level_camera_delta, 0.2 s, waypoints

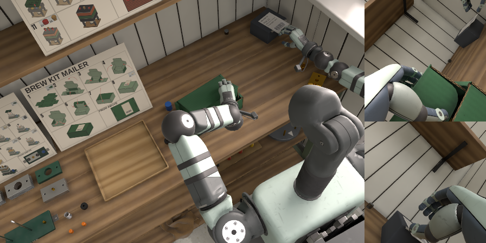R 286 1059 1000, -50 59 63, -28 -80 53, 26, tips 12 20 104, 18 59 105, 3 59 106, -10 59 103. L 41 1072 752, -7 83 55, 7 55 -83, 55, tips 15 -6 105, 18 -75 105, 3 -72 105, -10 -68 102. Base. Camera 2030, -11 85 51, 99 13 0

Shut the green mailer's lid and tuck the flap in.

R531539556510497484501t500499500i500500500m500500500r500500500 L499501501499500500485t499494500i500505500m500501500r500501500 B500500499
